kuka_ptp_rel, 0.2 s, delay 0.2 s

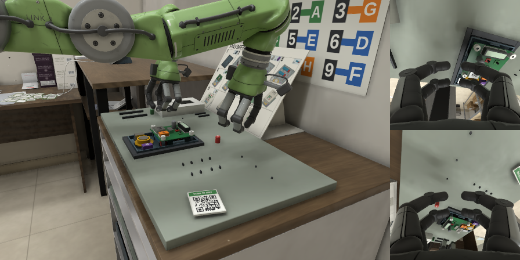R joints 6 22 52 30 134 142 -92, 592 -211 965, -11 16 -98, -84 -55 0, 21, tips 18 -19 130, 18 18 130, -18 19 131, -18 -19 131. L joints -19 -4 79 26 131 142 -110, 479 32 948, -18 -6 -98, 26 -97 1, 17, tips 18 18 132, 18 -16 131, -18 -16 131, -18 16 131. Torso joints 762. Base. Camera 272 -703 1184, 37 85 -36, 92 -40 1

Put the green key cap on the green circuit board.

R: PTP_REL {A1 -0.01, A2 -0.04, A3 0.56, A4 -0.26, A5 -0.36, A6 0.49, A7 -0.32}
R: GRIP(20.7)
L: PTP_REL {A1 6.02, A2 -2.81, A3 3.54, A4 -1.36, A5 -1.82, A6 0.12, A7 -9.32}
L: GRIP(21.0)
SET_torso({t1 -2.8})
